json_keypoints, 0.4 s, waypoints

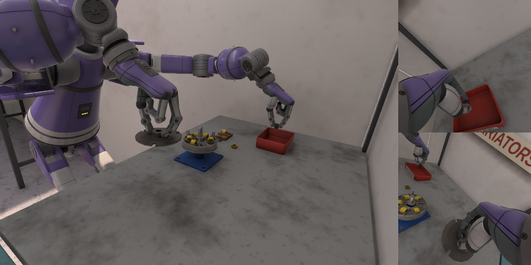R 562 -135 160, 0 0 -100, 94 34 0, 20, tips 15 28 124, 24 64 125, 6 64 125, -10 44 55. L 692 303 83, 0 0 -100, -97 -24 0, 2, tips 15 -34 124, 16 -58 126, 7 -45 63, -10 -43 56. Base. Camera 863 -443 327, -51 78 -37, 83 56 4
{"right": {"points": [562.0, -134.9, 279.6, 542.7, -141.3, 159.7, 580.6, -127.8, 159.6], "thumb": [14.9, 28.5, 124.4], "index": [23.8, 63.8, 125.4], "middle": [6.2, 63.6, 125.0], "ring": [-10.2, 43.6, 55.5]}, "left": {"points": [692.6, 303.4, 203.0, 681.5, 300.5, 83.1, 703.1, 305.9, 83.0], "thumb": [15.3, -34.4, 124.3], "index": [15.7, -58.2, 125.9], "middle": [6.6, -45.1, 62.7], "ring": [-9.9, -42.9, 55.5]}, "base": [0.0, 0.0, 0.000]}

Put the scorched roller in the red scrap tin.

{"right": {"points": [561.9, -135.0, 280.2, 549.6, -138.9, 160.2, 573.6, -130.4, 160.2], "thumb": [17.0, 49.0, 117.9], "index": [21.9, 52.6, 121.8], "middle": [6.0, 54.3, 121.4], "ring": [-10.2, 43.7, 55.5]}, "left": {"points": [695.5, 308.8, 200.4, 686.0, 306.1, 80.4, 705.2, 311.8, 80.4], "thumb": [16.0, -47.0, 120.6], "index": [17.8, -45.3, 121.4], "middle": [6.6, -45.1, 62.6], "ring": [-9.9, -42.6, 55.8]}, "base": [0.1, -0.1, 0.000]}
